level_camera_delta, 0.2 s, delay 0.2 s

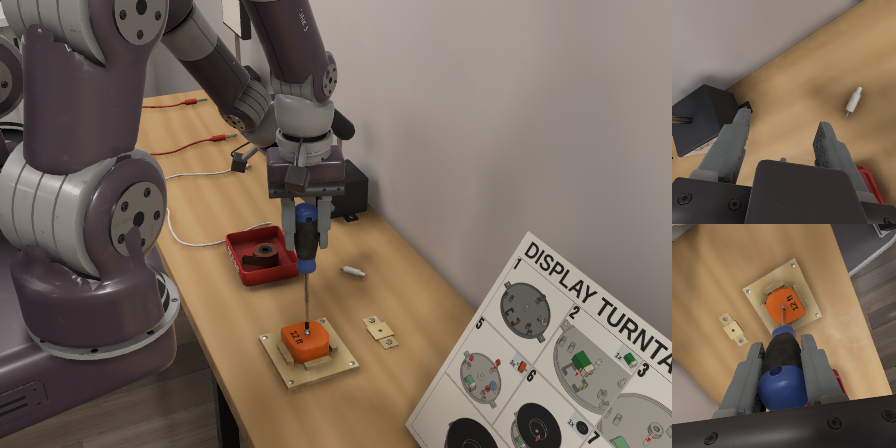R -32 526 829, 0 100 -1, -99 0 -12, 33. L -5 602 1100, 56 79 26, -17 42 -89, 62. Base. Camera 1589, 1 52 85, 100 -1 0

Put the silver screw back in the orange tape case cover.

R500499500499390501468 L500500500500500500500 B500500500
